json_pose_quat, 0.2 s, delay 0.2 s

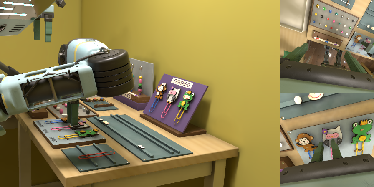R 418 -103 22, 0 0 -100, -8 -100 -1, 23. L 425 193 264, 0 0 -100, 0 -100 0, 110. Base. Camera -38 -1115 346, 57 80 -20, 82 -57 5
{"right": {"position": [0.418, -0.103, 0.022], "rotation": [0.002, -0.999, 0.038, -0.002], "gripper": 0.023}, "left": {"position": [0.425, 0.193, 0.264], "rotation": [0.000, 1.000, 0.001, 0.000], "gripper": 0.110}, "base": [0.000, 0.000, 0.000]}

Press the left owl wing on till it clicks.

{"right": {"position": [0.418, -0.107, 0.032], "rotation": [0.003, -0.999, 0.043, -0.002], "gripper": 0.028}}
